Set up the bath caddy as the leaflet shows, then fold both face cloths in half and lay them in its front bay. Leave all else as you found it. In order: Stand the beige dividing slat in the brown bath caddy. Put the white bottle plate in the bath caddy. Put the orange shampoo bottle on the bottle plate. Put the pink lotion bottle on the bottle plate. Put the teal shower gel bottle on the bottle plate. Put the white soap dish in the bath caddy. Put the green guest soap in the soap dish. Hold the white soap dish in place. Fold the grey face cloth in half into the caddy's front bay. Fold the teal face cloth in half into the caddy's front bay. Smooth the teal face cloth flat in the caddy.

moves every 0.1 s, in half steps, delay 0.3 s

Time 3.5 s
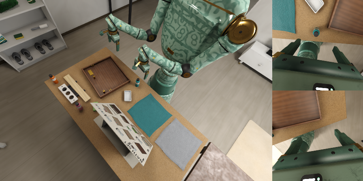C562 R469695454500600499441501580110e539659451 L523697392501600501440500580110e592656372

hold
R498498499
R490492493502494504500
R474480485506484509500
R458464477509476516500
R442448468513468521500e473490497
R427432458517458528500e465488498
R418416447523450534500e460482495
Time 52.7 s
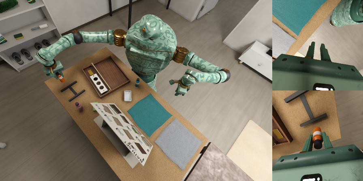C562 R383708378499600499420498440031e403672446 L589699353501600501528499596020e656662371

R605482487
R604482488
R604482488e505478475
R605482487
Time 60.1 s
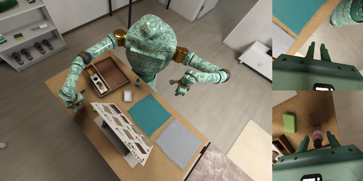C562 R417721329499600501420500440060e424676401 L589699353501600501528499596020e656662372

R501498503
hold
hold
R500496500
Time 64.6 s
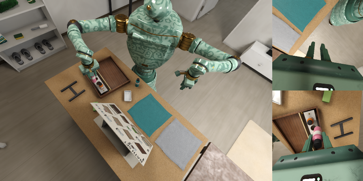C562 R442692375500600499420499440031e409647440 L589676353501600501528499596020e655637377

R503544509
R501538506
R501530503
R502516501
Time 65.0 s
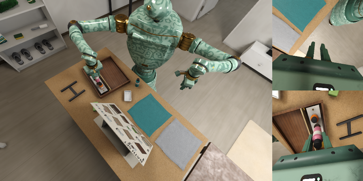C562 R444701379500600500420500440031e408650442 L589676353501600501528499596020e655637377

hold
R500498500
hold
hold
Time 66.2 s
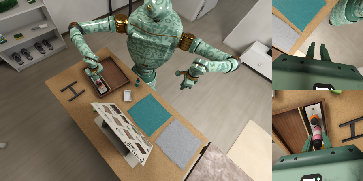C562 R444708379500600501420500440031e408654442 L589676353501600501528499596020e655637377

R500536500
R500538500
R501530503
R501518503
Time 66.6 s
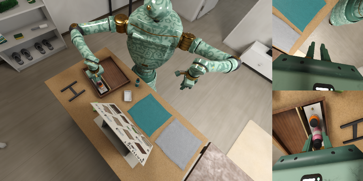C562 R444712379500600501420500440031e409656442 L589676353501600501528499596020e655637377

R500508500
hold
hold
R500502500500500500513
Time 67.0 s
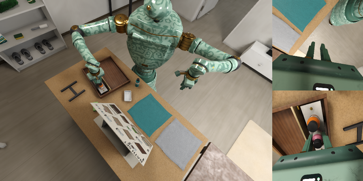C562 R444719379500600501420500440031e409659442 L589676353501600501528499596020e655637377

R500496500
R500482500
R499464502
R502446501
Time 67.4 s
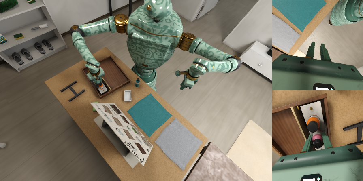C562 R444719379500600501420500440039e409659442 L589676353501600501528499596020e655637377

R504432501
R516432501
R537442503
R569468505500500500500
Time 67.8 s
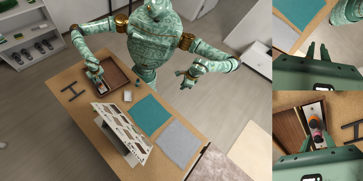C562 R444712379500600501420500440044e409656442 L589676353501600501528499596020e655637377

R594492508500500500516
R604506510
R606508511
R607508509498500499500
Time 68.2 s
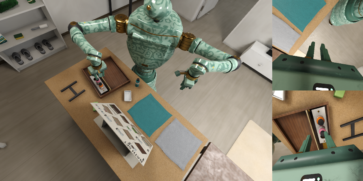C562 R453700380499600500420500440044e410650438 L589676353501600501528499596020e655637377

R607508509
R606508511499500497500
R607510509
R607508509
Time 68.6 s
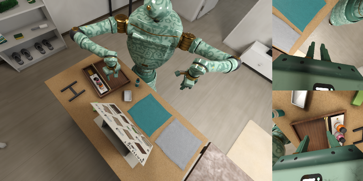C562 R476702382499600500420499440060e417649423 L589676353501600501528499596020e655637377

R607508509e579502430
R605508508e581506437
R598508508497500498500e580504445
R573506506
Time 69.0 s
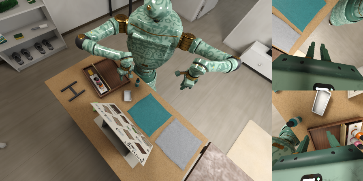C562 R499704384499600500420499440060e430648407 L589676353501600501528499596020e655637377

R547502505
R522500503
R507500500
hold
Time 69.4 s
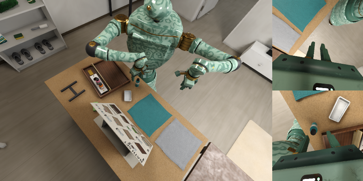C562 R519706385499600499420499440060e447648395 L589676353501600501528499596020e655637377

hold
hold
hold
hold
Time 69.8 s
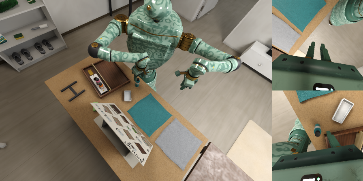C562 R522706385500600499420499440060e450648393 L589676353501600501528499596020e655637377

R499500502
hold
R499500502
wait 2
R499510502501500498500
R498522503503500499500
R498536503
R501548503
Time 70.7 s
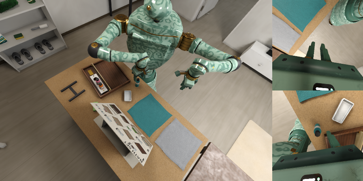C562 R522706386500600499420499440060e449648393 L589676353501600501528499596020e655637377

R501550503
R501544503
R499534502e499534504
R499522502
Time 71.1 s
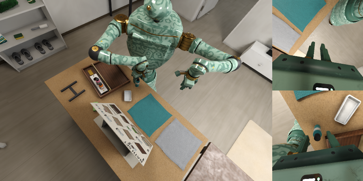C562 R521717386500600500420500440060e449656394 L589676353501600501528499596020e655637377

R500510500
hold
hold
R499498502500500500465
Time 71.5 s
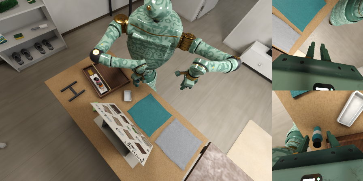C562 R521722386500600500420500440060e449661394 L589676353501600501528499596020e655637377

hold
hold
hold
R502498501
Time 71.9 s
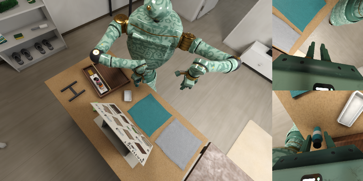C562 R521722386500600500420500440031e449661394 L589676353501600501528499596020e655637377

R502484501
R500466500
R500444500
R499430502
R496426502
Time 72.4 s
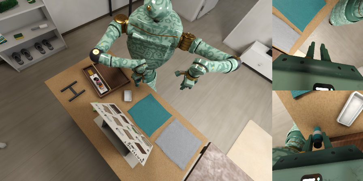C562 R521720386500600500420500440031e449660394 L589676353501600501528499596020e655637377

R488426504500500500500e490448508
R477430509
R463436511
R443446520
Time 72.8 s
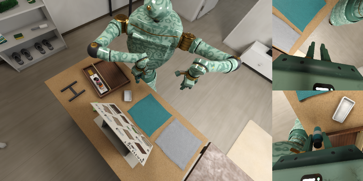C562 R521705386500600500420500440031e448648394 L589676353501600501528499596020e655637377

R423456525
R406474528e415490568
R398488530e413508579
R394496528e419516588
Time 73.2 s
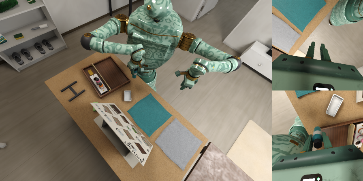C562 R508691390501600499420500440031e436637403 L589676353500600501528499596020e655637377

R393500522
R393502512
R391502504
R391502494
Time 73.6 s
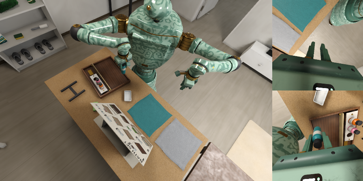C562 R489689395501600499420500440031e422639417 L589676353501600501528499596020e655637377

R391500487
R392502481
R396504476
R406514475
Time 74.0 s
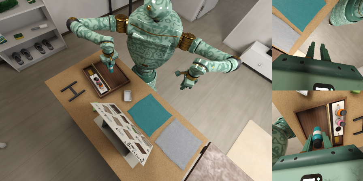C562 R465689395501600500420501440031e410643439 L589676353501600501528499596020e655637377

R420528480
R443536488498500503500
R464540493
R481544497
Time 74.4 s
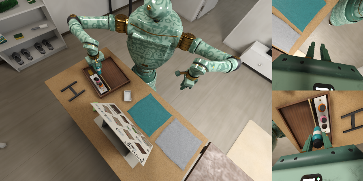C562 R445691390501600500420501440031e406647451 L589676353501600501528499596020e655637377

R489546498
R494540498500500500500
R497532501
R501518503
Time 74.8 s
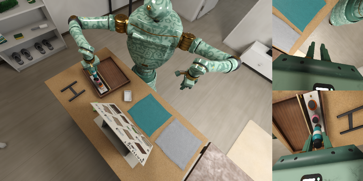C562 R438701388500600499420500440031e406650454 L589676353501600501528499596020e655637377

hold
hold
hold
hold
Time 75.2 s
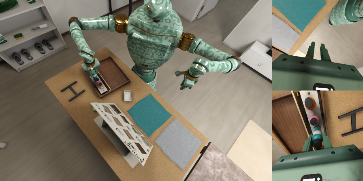C562 R437707388500600499420500440031e406653455 L589676353501600501528499596020e655637377

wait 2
R499502502
R499506502501500503500
R502512501
R502516501
R502522501
R499528502
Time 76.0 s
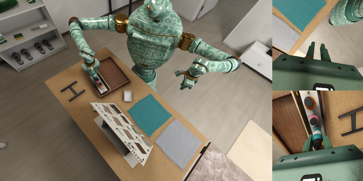C562 R437708388499600499420499440031e406653454 L589676353501600501528499596020e655637377

R499534502
R499538502
R502530501
R502520501
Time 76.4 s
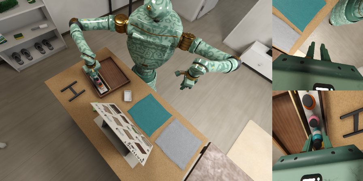C562 R437712388499600500420499440031e406655454 L589676353501600501528499596020e655637377

hold
R500502500
hold
hold
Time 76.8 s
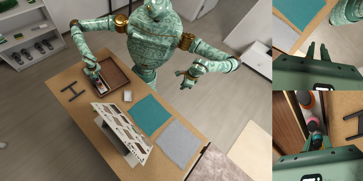C562 R437719389499600499420499440031e406657454 L589676353501600501528499596020e655637377

R500502500500500500513
R500498500
R500482500
R502462501
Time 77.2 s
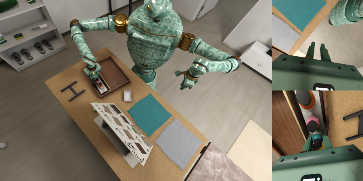C562 R437719389499600500420499440031e406657454 L589676353501600501528499596020e655637377

R502444501
R503432499500502500500
R516434494500504500500
R537444484500508500500
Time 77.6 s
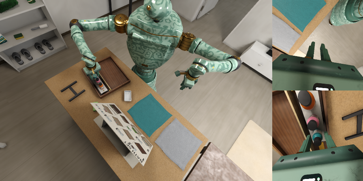C562 R437715389499600499420499440044e406656454 L589676353501600501528499596020e655637377

R565472471501514498500
R588498463501522498486
R597510459500524500500
R599514460500524500500
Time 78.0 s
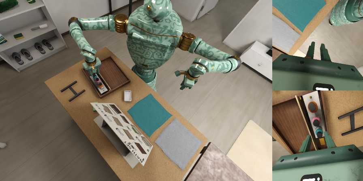C562 R443701386499600499417499444044e407651447 L589676353501600501528499596020e655637377

R599514460498522499500
R600512459498522499500
R599512460498524499500
R599514460498524499500
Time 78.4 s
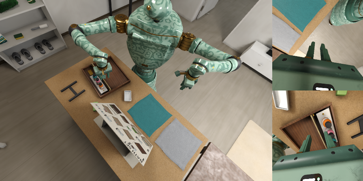C562 R461703378499600500409499458044e412651432 L589676353501600501528499596020e655637377

R600512459498522499500
R599514460499522497500
R596518461498524496500
R588526463498524499500
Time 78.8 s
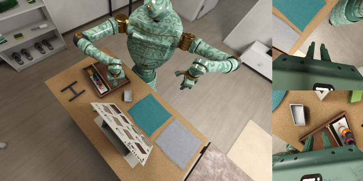C562 R483706369499600500403499474030e425650412 L589676353501600501528499596020e655637377

R567538473498516499500
R543548483498508499500
R520548492
R507538497
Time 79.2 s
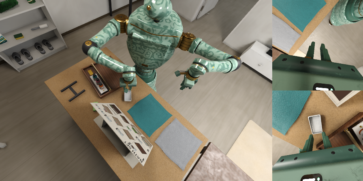C562 R503710361499600500400499492030e441651398 L589676353501600501528499596020e655637377

R500522500
R500508500498500499500
hold
hold
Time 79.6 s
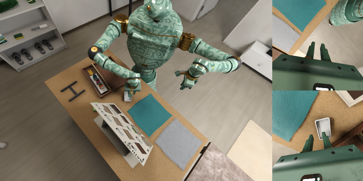C562 R510720358500600500400500495030e447657395 L589676353501600501528499596020e655637377

hold
R498510503
R499524504
R499536504e498534506
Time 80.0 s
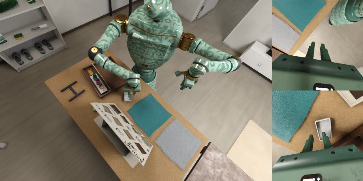C562 R510721358500600499400500496030e447657395 L589676353501600501528499596020e655637377

R499542504498500499500e500538507
R499538502
R499526502
hold
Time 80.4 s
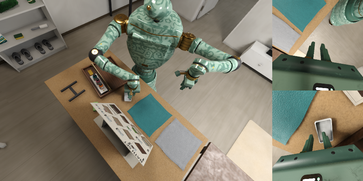C562 R509727359500600500400500495030e447662395 L589676353501600501528499596020e655637377

R500502500
hold
R500500500500500500470
hold
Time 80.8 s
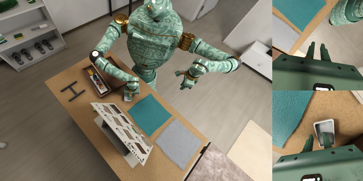C562 R509732359501600499400501496030e447666396 L589676353501600501528499596020e655637377

hold
hold
R499490502
R499476502
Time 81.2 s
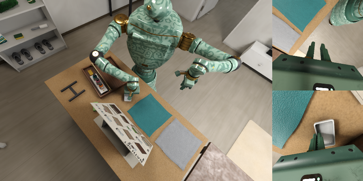C562 R509732359501600499400501496003e447666396 L589676353501600501528499596020e655637377

R499456502
R498438503
R490430508
R479430513
R468434519500498500500
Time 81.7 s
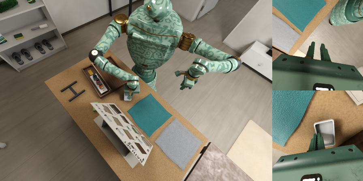C562 R509727359501600499400501495003e446663396 L589676353501600501528499596020e655637377

R452440528502492501500
R437450537502488501500
R423462547502488501500
R414474553502486501500
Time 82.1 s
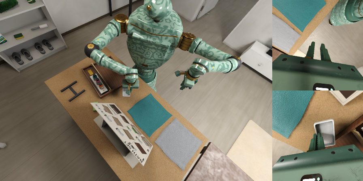C562 R503711362501600498400501494003e438650400 L589676353501600501528499596020e655637377

R411482553502486501500e427502576
R410486555502488501500
R410490555502488501500
R410488555502486501500
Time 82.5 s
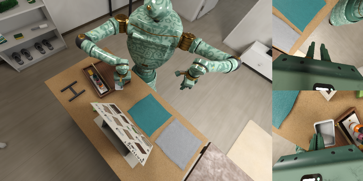C562 R489704371501600498401500485003e427647410 L589676353500600501528499596020e655637377

R410488555502486501500
R410488555502486501500
R410490555502488501500
R410490555502488501500
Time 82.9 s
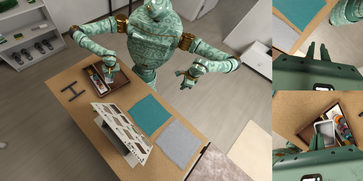C562 R470701383501600498403500476003e413648430 L589676353500600501528499596020e655637377

R412490552502488501500
R427490545501490503500
R450492531501492503500
R471496519
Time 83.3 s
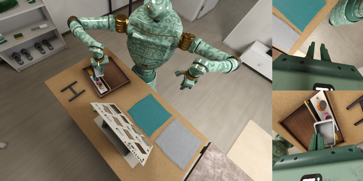C562 R450699394501600499406501466003e406648453 L589676353501600501528499596020e655637377

hold
hold
hold
B501503500
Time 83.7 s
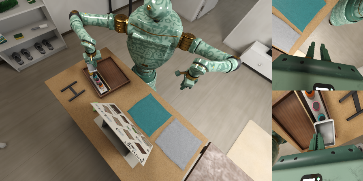C562 R439697401500600499408500461003e405649466 L589676353501600501528499596020e655637377

B504510498
B508520495
B513530492
B517539490
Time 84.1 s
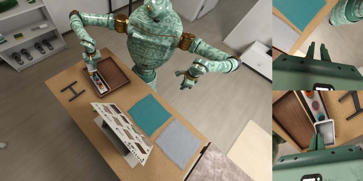C562 R438698401500600499408500461003e406649466 L589676353501600501528499596020e655637376

B520547488
B522553487
B524557486
B526560485
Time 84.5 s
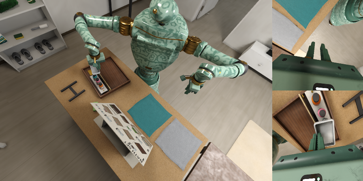C562 R447698395500600499407500463003e416649461 L597676344501600501530499595020e664637365

B526561485
B525559485
B523555486
B521548488
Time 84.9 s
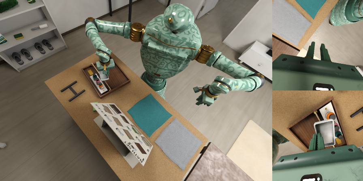C562 R465697382500600499406500467003e437649450 L612676325501600501534499594020e680637344

B518542490
B514533492
B509523494
B505512497
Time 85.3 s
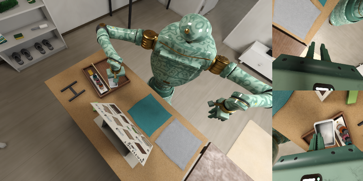C562 R482697369500600499404499471003e456649438 L627676305501600501538499592020e695637322

hold
hold
hold
hold
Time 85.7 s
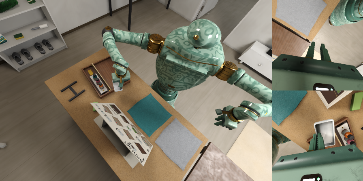C562 R489697363500600499404499473003e464649432 L633676297501600501540499592020e701637312

R489498509500498500500
R473500523500496500500
R453502541500492500500
R435502553500490500500
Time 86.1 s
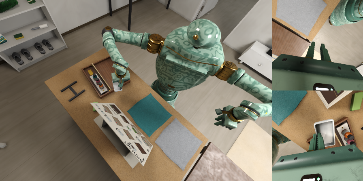C562 R489697363500600499404500473003e465649432 L632676297501600501540499592020e701637312

R424502562500488500500
R422504566501486503500
R419504566501486503500
R420504565502488501500
